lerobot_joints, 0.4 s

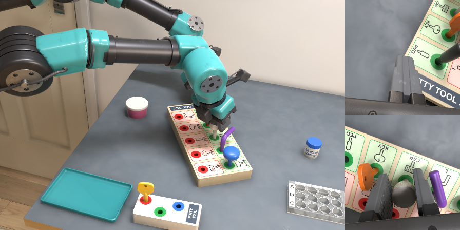R joints -17 80 27 -8 59 151, 894 12 81, 28 29 -92, 72 -70 0, 30. L joints 3 67 47 42 43 91, 888 169 52, 48 -66 -58, -81 -59 0, 0. Camera 763 -773 673, 1 80 -59, 100 1 4
{"right_j1.pos": -16.6, "right_j2.pos": 79.9, "right_j3.pos": 26.8, "right_j4.pos": -8.1, "right_j5.pos": 58.6, "right_j6.pos": 151.3, "right_grip.pos": 32, "left_j1.pos": 3.1, "left_j2.pos": 67.3, "left_j3.pos": 47.3, "left_j4.pos": 41.6, "left_j5.pos": 42.7, "left_j6.pos": 91.3, "left_grip.pos": 0}

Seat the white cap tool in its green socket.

{"right_j1.pos": -16.3, "right_j2.pos": 80.4, "right_j3.pos": 28.3, "right_j4.pos": -8.3, "right_j5.pos": 56.3, "right_j6.pos": 151.2, "right_grip.pos": 42, "left_j1.pos": 3.1, "left_j2.pos": 67.7, "left_j3.pos": 47.1, "left_j4.pos": 41.3, "left_j5.pos": 42.7, "left_j6.pos": 91.5, "left_grip.pos": 0}
